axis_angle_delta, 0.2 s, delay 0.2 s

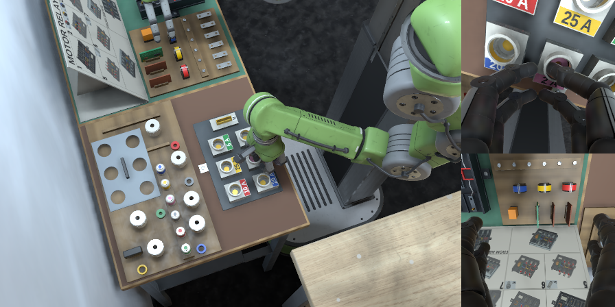R 416 -330 209, 0 0 -100, 0 100 0, 126, tips 18 -74 147, 18 74 147, -18 74 147, -18 -74 147. L 262 71 41, -6 4 -100, 28 -96 -6, 9, tips 18 16 146, 18 -8 143, -18 -9 144, -18 9 144. Base. Camera 514 487 1261, -13 -35 -93, -94 33 1

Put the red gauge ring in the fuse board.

right position: -0.1 -0.1 0.0
left position: 0.4 -1.2 2.0; rotation: -0.32 -0.94 0.08 2.2; gripper: 2.2; thumb: 0.0 0.3 0.1; index: 0.0 -1.1 0.3; middle: 0.0 -1.1 0.3; ring: 0.0 1.1 0.3
base: 0.0 0.0 0.0
